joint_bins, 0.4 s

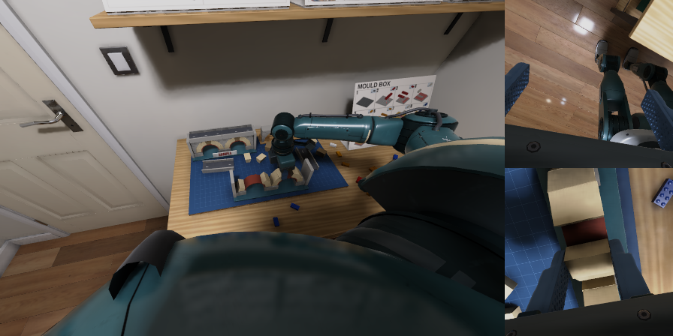R joints 58 61 -76 110 67 -88 154, 399 -308 917, -3 -12 -99, -97 26 0, 39. L joints 147 75 -121 130 -64 101 -127, 300 301 1193, 0 0 -100, 0 -100 0, 110. Torso joints 485. Base. Head -26 50. Camera 98 -34 1409, 57 -28 -77, -44 -90 0

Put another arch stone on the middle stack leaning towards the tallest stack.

128 128 128 128 128 128 128 127 128 128 128 128 128 128 128 255 128 128 128 128 128 128
